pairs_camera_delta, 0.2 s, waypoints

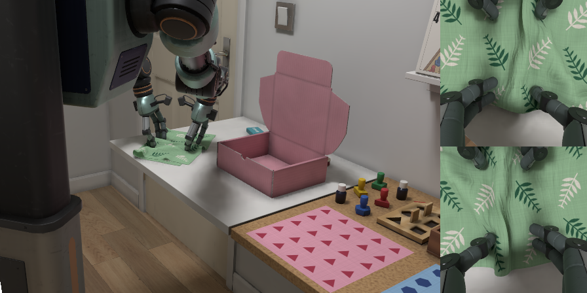R -88 -12 1573, -30 83 46, 31 -38 87, 48, tips 0 -33 145, 12 30 147, -12 34 146. L -201 -24 1598, 23 92 32, -25 37 -89, 48, tips 0 34 145, 12 -30 147, -12 -33 146. Base. Camera 561, 3 -94 -35

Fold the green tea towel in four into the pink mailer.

R: position x=+0 y=+4 z=+0 rotation rx=+0.4 ry=+0.6 rz=-0.3 grip=-9 thumb thumb_x=+0 thumb_y=+5 thumb_z=+0 index index_x=+0 index_y=-5 index_z=+0 middle middle_x=+0 middle_y=-5 middle_z=+0 | L: position x=+0 y=+3 z=+1 rotation rx=+0.4 ry=-0.5 rz=-0.1 grip=-8 thumb thumb_x=+0 thumb_y=-4 thumb_z=+0 index index_x=+0 index_y=+5 index_z=+0 middle middle_x=+0 middle_y=+4 middle_z=+0 | base forward=+0 left=+0 turn_left=+0.0
